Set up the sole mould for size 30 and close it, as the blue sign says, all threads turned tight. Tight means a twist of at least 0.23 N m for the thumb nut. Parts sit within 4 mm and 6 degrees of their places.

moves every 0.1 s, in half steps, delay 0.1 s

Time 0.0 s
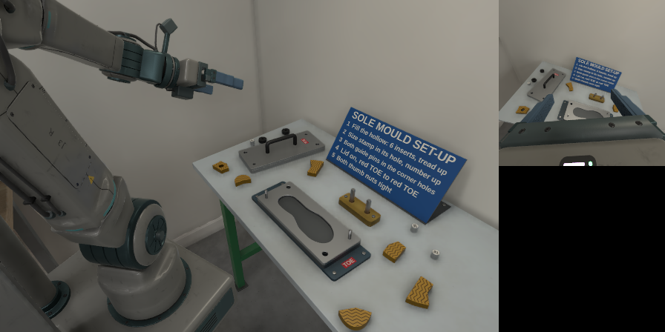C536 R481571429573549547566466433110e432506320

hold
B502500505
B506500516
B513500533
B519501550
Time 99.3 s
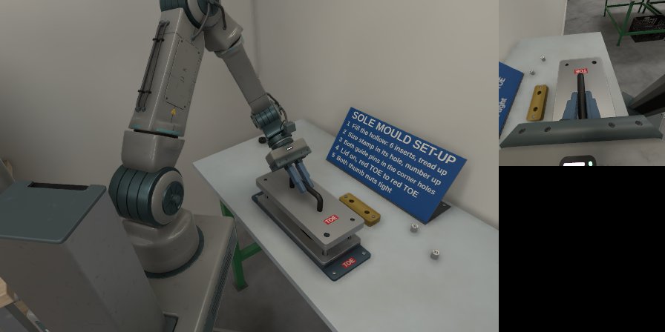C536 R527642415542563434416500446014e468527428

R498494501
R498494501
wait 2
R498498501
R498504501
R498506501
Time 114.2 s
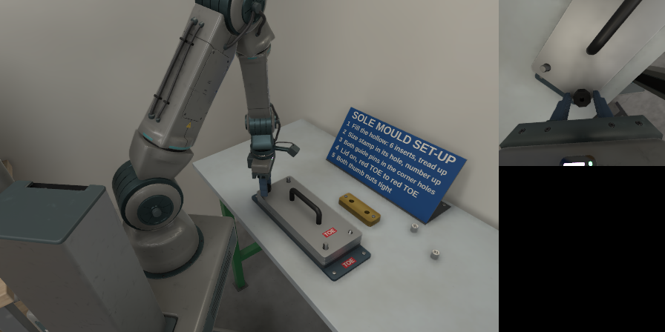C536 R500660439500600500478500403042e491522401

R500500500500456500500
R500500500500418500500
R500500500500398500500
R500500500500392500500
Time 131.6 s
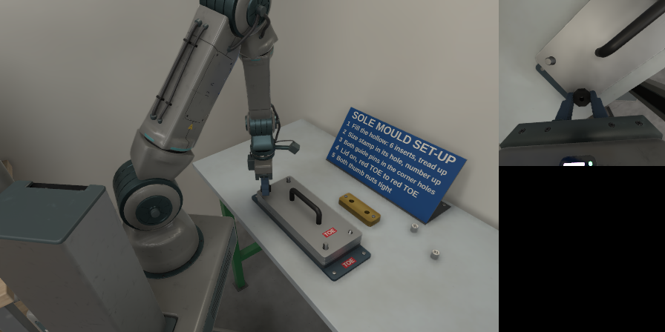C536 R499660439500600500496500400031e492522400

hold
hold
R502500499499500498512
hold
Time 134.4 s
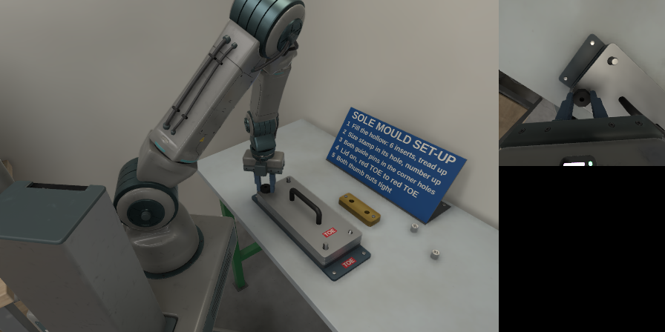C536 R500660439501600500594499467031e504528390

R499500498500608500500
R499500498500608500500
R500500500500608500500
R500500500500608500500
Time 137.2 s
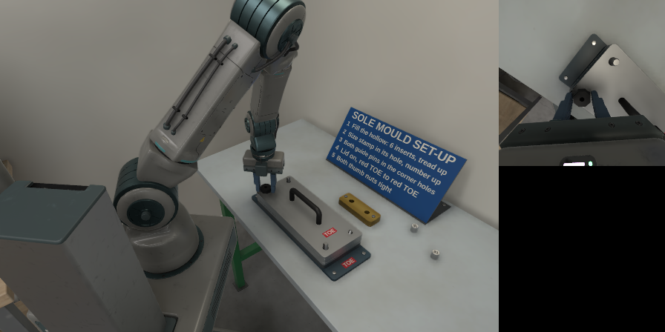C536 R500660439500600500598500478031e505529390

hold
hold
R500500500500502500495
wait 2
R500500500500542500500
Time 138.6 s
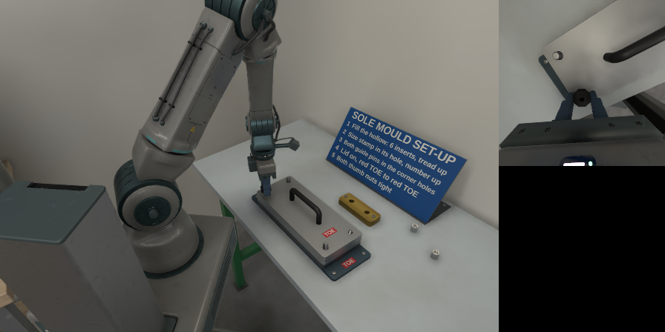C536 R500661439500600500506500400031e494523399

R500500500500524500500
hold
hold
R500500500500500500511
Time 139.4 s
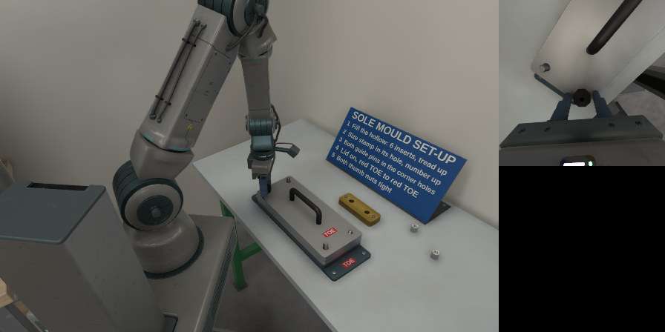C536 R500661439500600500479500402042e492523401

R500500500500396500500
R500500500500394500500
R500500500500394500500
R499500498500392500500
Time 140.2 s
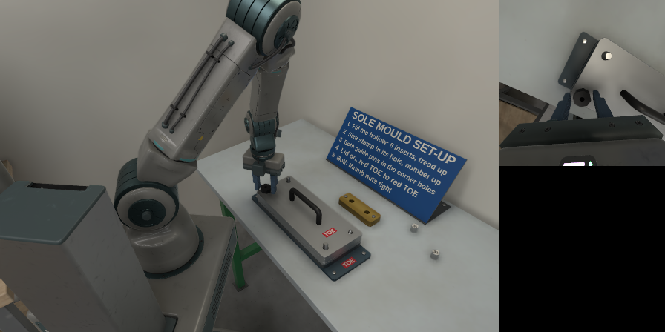C536 R500660439501600500594499467042e504528390

R500500500
R500500500500500500485
hold
hold
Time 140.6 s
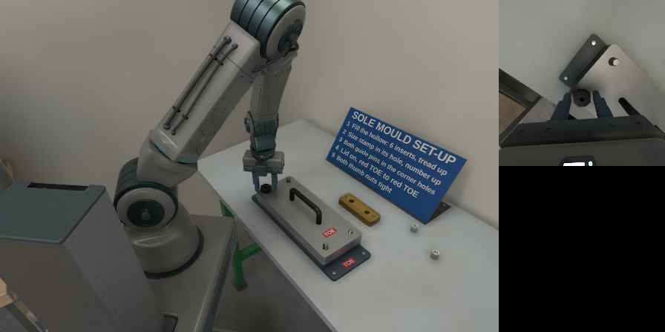C536 R500661439501600500598499478032e505529390

hold
hold
R500500500500502500495
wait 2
R500500500500544500500
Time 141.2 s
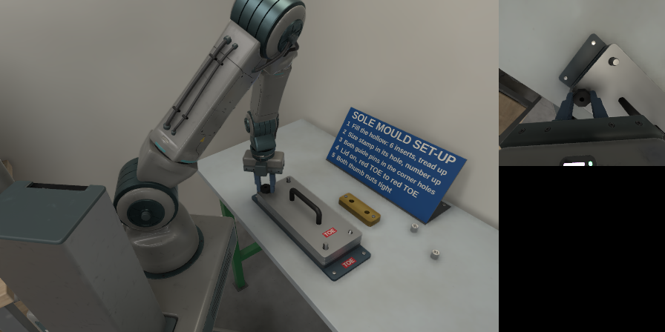C536 R500661439501600500597499477031e505529390

R500500500500586500500e478486516
R500500500500606500500
R500500500500608500500
R500500500500608500500
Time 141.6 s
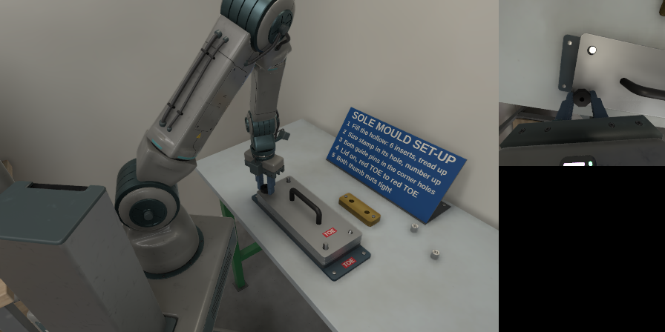C536 R500661439500600500568499426031e501527393

R500500500500606500500
R500500500500606500500
R500500500500600500500
R500500500500564500500
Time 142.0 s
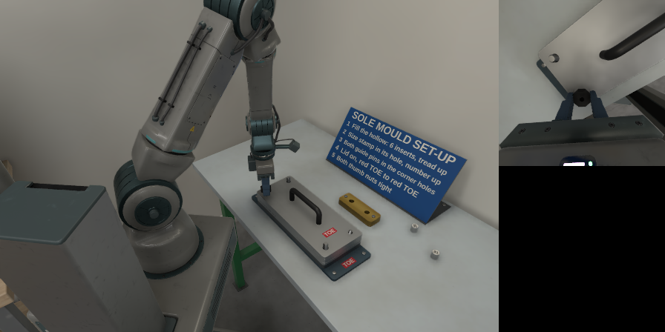C536 R500661439500600500497500400031e494523399

R500500500500524500500
hold
hold
R500500500500500500511
hold
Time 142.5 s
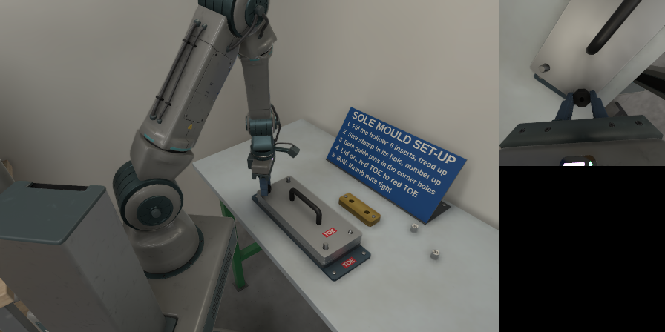C536 R500661439500600500478500403031e492523401

hold
hold
R500500500500476500500
R500500500500434500500
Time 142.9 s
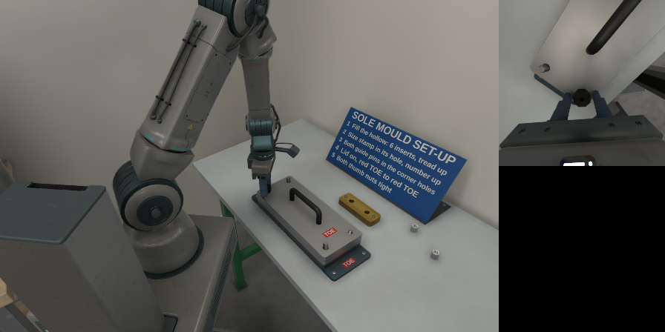C536 R500661439500600500477500403042e492523401

R500500500500404500500
R500500500500394500500
R500500500500392500500
R500500500500392500500
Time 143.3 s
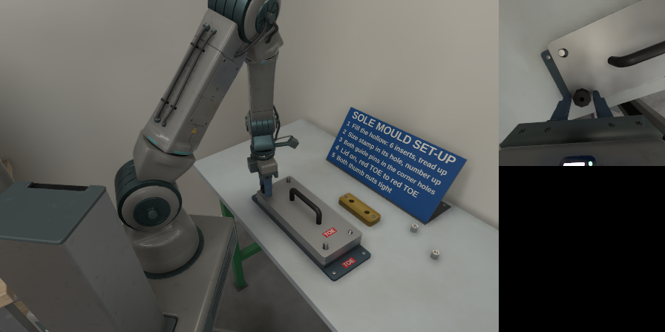C536 R500661439500600499536499407042e497525397

R500500500500394500500
R500500500500394500500
R500500500501416502500
R500500500501458502500
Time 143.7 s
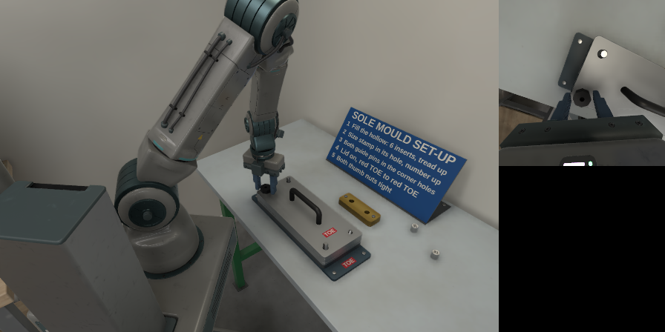C536 R500661439501600499592499460042e504528391

hold
hold
R500500500500500500485
hold
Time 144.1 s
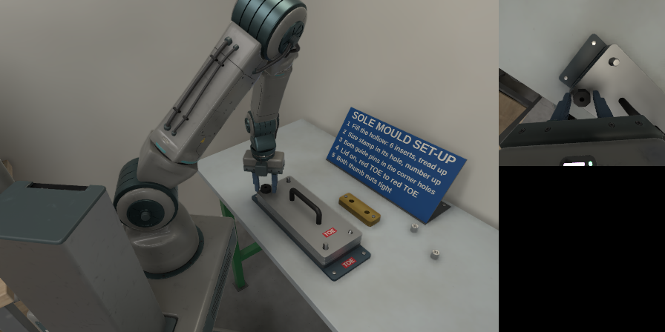C536 R500661439500600500597500478042e506529389

hold
hold
R500500500500502500495
hold
hold
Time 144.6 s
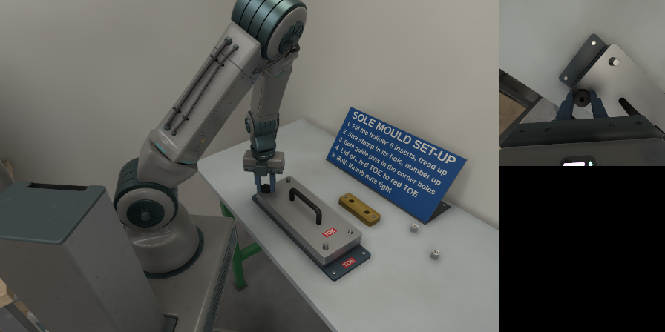C536 R500661439500600500597500477031e505529389

R500500500500542500500
R500500500500586500500e477486519
R500500500500606500500
R500500500500608500500
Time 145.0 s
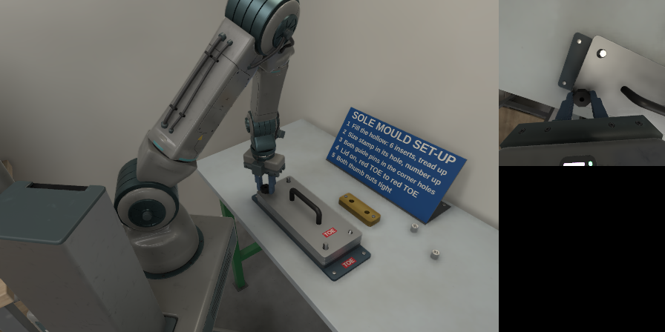C536 R500661439500600500581500441031e503528391

R500500500500608500500
R500500500500608500500
R500500500500606500500
R500500500500600500500
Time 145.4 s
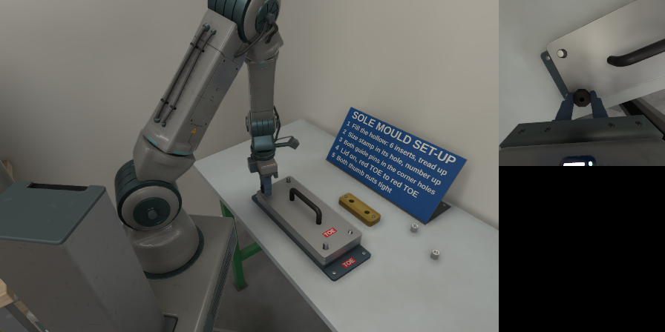C536 R500661439500600500515500401031e496524397

R500500500500564500500
R500500500500524500500
hold
hold
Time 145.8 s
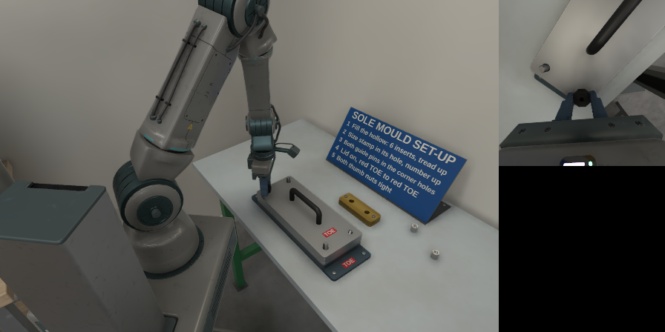C536 R500661439500600500477500403031e492523401

R500500500500500500511
hold
hold
hold
R500500500500476500500
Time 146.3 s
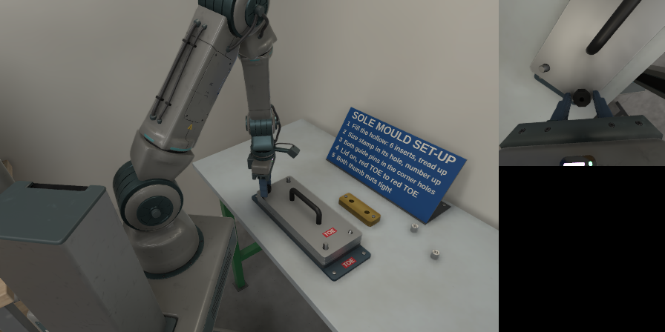C536 R500661439500600500477500403042e492523401

R500500500500434500500
R500500500500404500500
R500500500500394500500
R500500500500392500500
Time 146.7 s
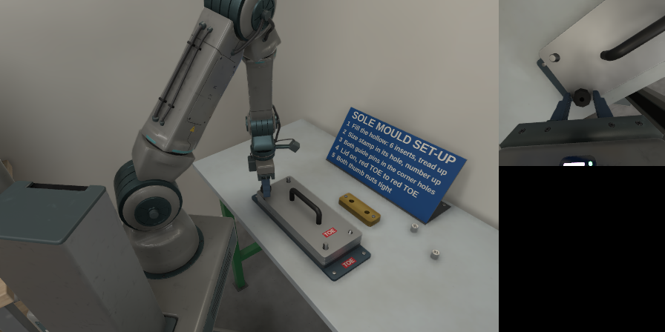C536 R500661439500600500518500402042e495524398

R500500500500392500500
R499500498500394500500
R500500500500394500500
R500500500500416500500
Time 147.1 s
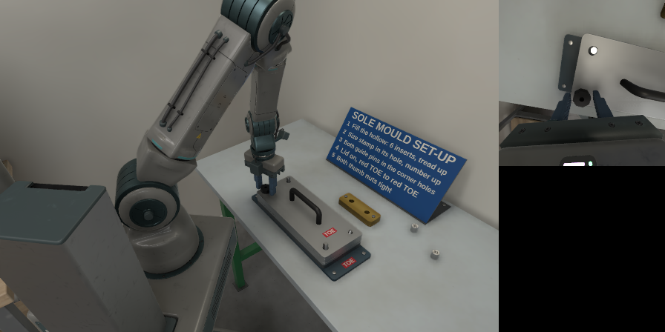C536 R500661439500600500582499443042e502527392

R500500500500458500500e518510485
hold
hold
R500500500500500500485
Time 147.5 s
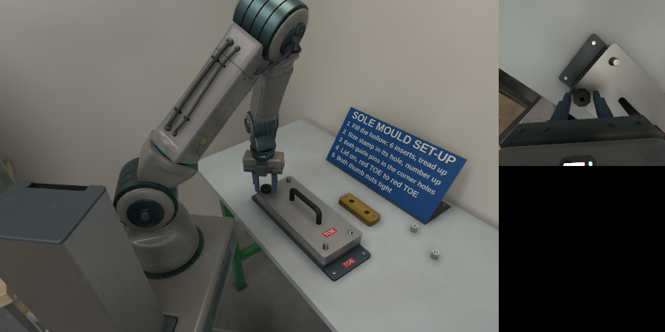C536 R500661439501600500597499478042e506530389

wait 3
R500500500
R500500500500500500495
hold
hold
R500500500500544500500
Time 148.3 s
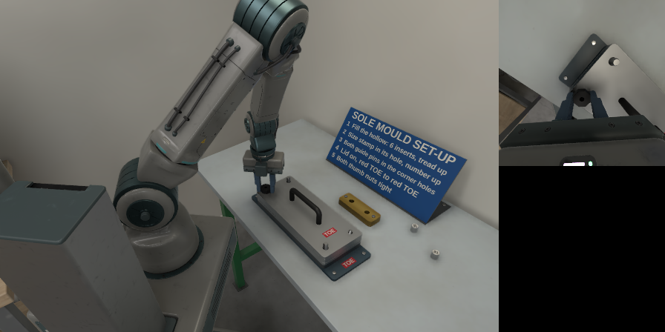C536 R500661439501600500597499478031e506530389

R500500500500588500500
R500500500500608500500
R500500500500608500500
R500500500500606500500
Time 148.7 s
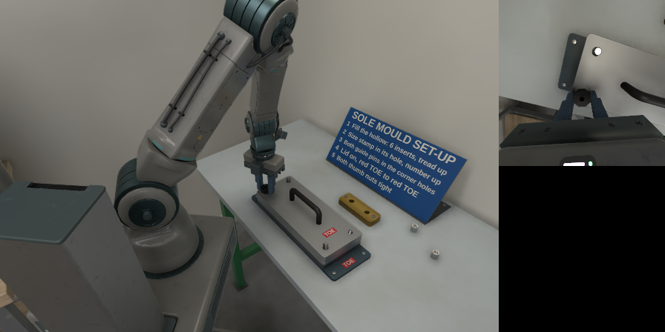C536 R500661439501600500575499433031e502527393

R500500500500606500500
R500500500500608500500
R500500500500600500500
R500500500500564500500
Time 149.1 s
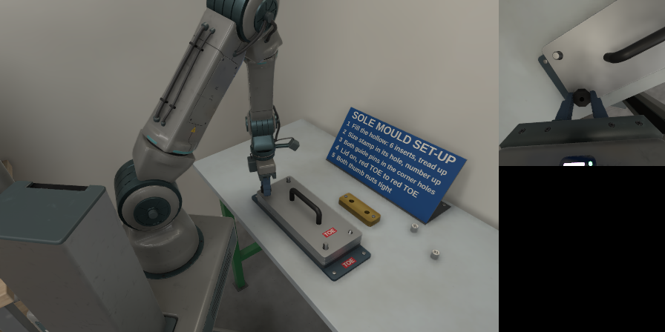C536 R500661439500600500506500400031e495524399

R500500500500524500500
hold
hold
R500500500500500500511
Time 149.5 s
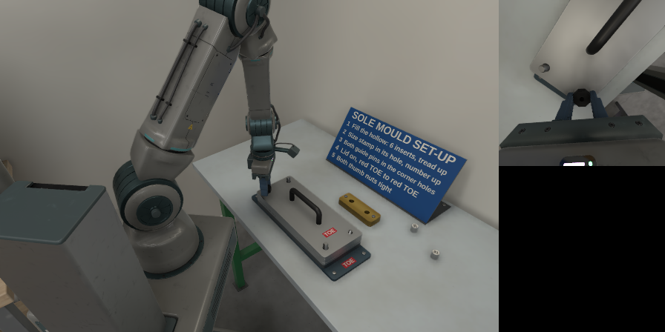C536 R500661439500600500477500403031e492523401

hold
hold
hold
R500500500500476500500
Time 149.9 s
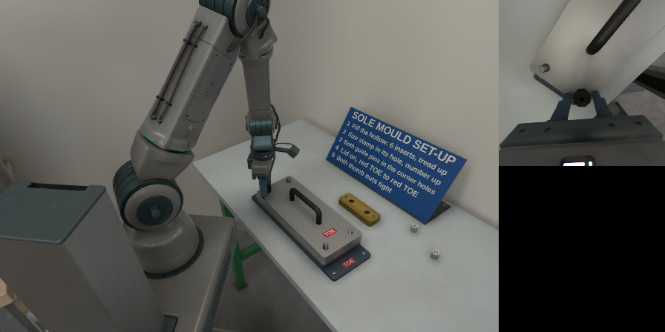C536 R500661439500600500477500403042e492523401

R500500500500434500500
R500500500500404500500
R500500500500394500500
R500500500500392500500
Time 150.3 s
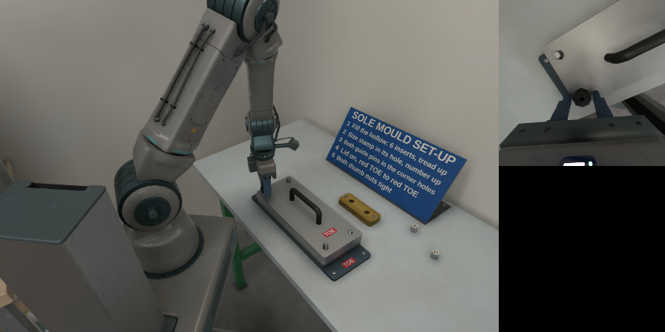C536 R500661439500600499527499404042e496524398

R500500500500392500500
R502500499500394500500
R500500500501394502500
R500500500501416502500
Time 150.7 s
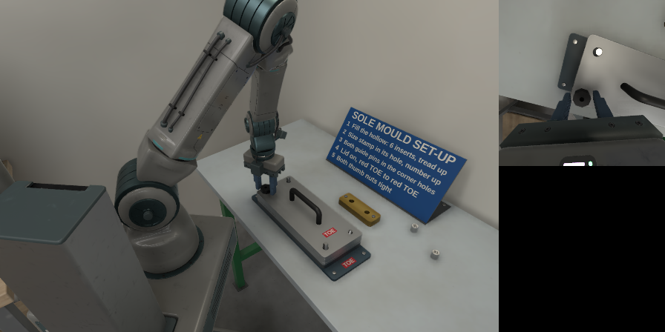C536 R500661439501600499587499451042e502527392

R500500500500458500500
hold
hold
R500500500500500500485
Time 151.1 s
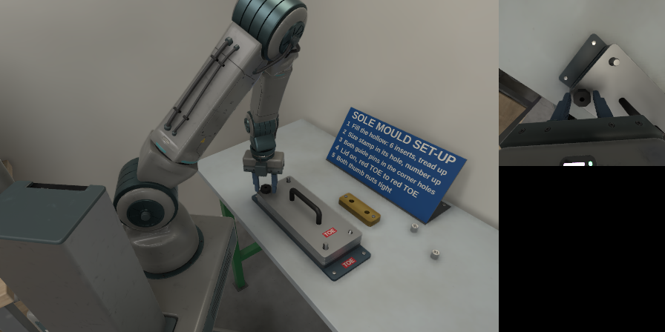C536 R500661439501600499597499477042e506529389

hold
R500500500
hold
hold
R500500500500500500495
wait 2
R500500500500544500500e493494505
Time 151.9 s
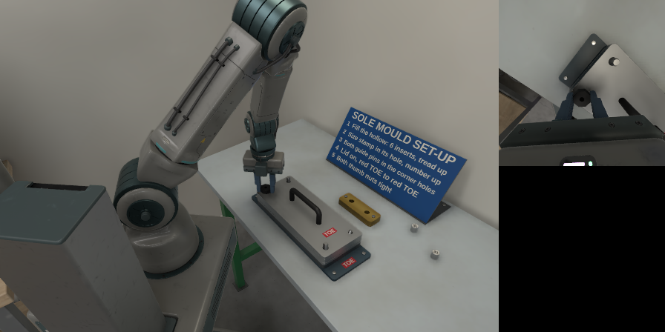C536 R500661439501600499597499478031e506529389

R500500500500590500500
R500500500500610500500
R500500500500608500500
R500500500500608500500
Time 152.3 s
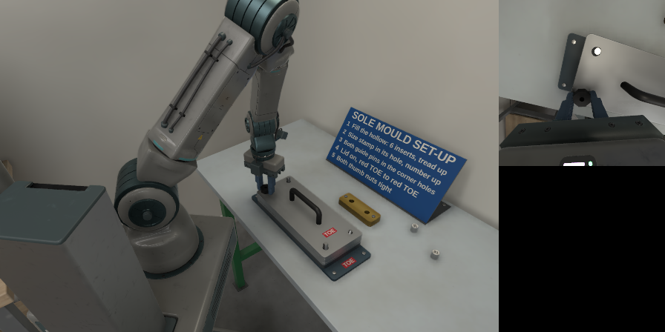C536 R500661439500600499574499433031e502527393

R500500500500610500500
R500500500500610500500
R500500500500610500500
R500500500500610500500
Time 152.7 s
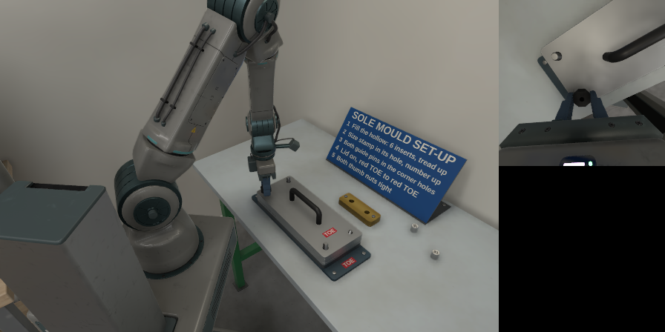C536 R500661439500600500503500400031e495524398

R500500500500608500500
R500500500500608500500
R500500500500610500500
R500500500500610500500
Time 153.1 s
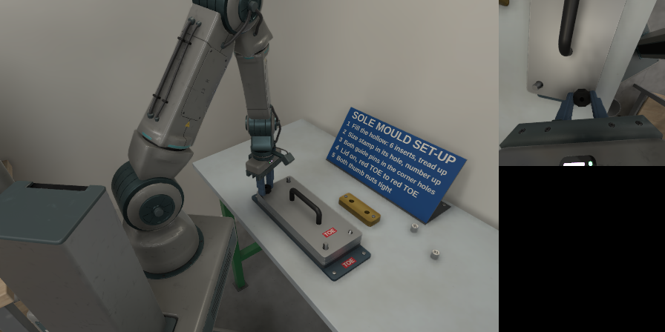C536 R500661439500600500431500428031e489522404

R500500500500608500500
R500500500500608500500
R500500500500604500500
R500500500500580500500
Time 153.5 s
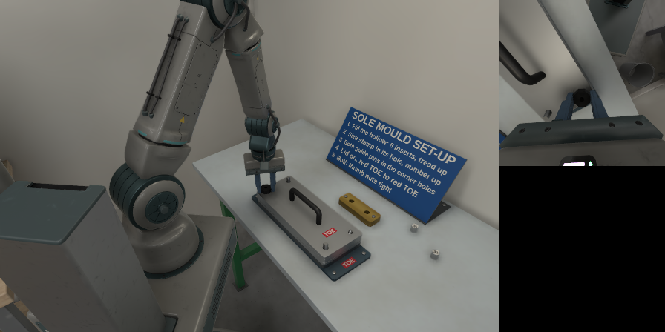C536 R499661439500600500400500499031e483521409

R500500500498552501500
R500500500498538501500
R500500500500536500500
R500500500500536500500
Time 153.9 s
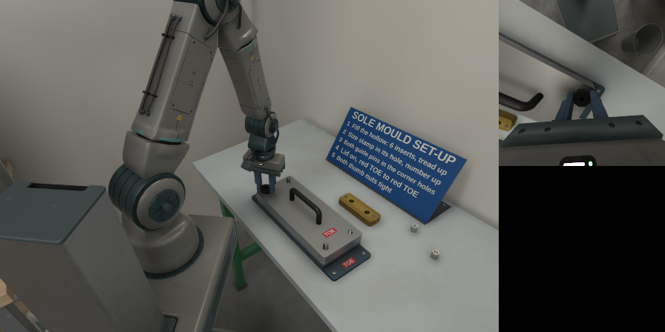C536 R499661439500600500410500544031e480521411

R500500500500540500500
R500500500500564500500
R500500500500592500500
R500500500500606500500
